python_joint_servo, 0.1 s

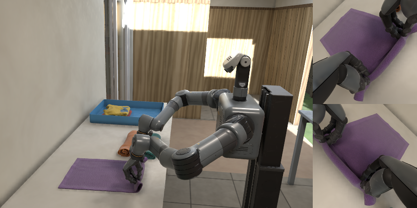R joints 63 55 -76 112 64 -65 58, 522 -64 848, -37 -1 -93, 88 30 -35, 0, tips 18 45 121, 25 59 125, 6 58 124, -13 53 121. L joints 59 62 -74 117 64 -65 60, 511 106 848, -38 -1 -92, -90 23 37, 0, tips 19 -44 121, 25 -60 125, 6 -61 125, -13 -53 121. Torso joints 629. Base. Camera 312 1264 1605, 10 -95 -30, -99 -11 3
right.servo_j([1.097, 0.955, -1.325, 1.959, 1.121, -1.129, 1.019])
right.gripper.move(0.000)
right.move_thumb(0.018, 0.045, 0.121)
right.move_index(0.025, 0.059, 0.125)
right.move_middle(0.006, 0.058, 0.124)
right.move_ring(-0.013, 0.053, 0.121)
left.servo_j([1.036, 1.076, -1.293, 2.041, 1.114, -1.133, 1.049])
left.gripper.move(0.000)
left.move_thumb(0.019, -0.044, 0.121)
left.move_index(0.025, -0.060, 0.125)
left.move_middle(0.006, -0.061, 0.125)
left.move_ring(-0.013, -0.053, 0.121)
torso.move(0.629)
base.move(0.000, 0.000, 0.000)

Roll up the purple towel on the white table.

right.servo_j([1.128, 0.895, -1.312, 1.837, 1.275, -1.179, 0.925])
right.move_thumb(0.021, 0.069, 0.107)
right.move_index(0.023, 0.038, 0.116)
right.move_middle(0.006, 0.049, 0.120)
left.servo_j([1.082, 1.022, -1.297, 1.923, 1.279, -1.165, 0.950])
left.move_thumb(0.021, -0.069, 0.108)
left.move_index(0.023, -0.039, 0.116)
left.move_middle(0.006, -0.049, 0.120)
torso.move(0.630)
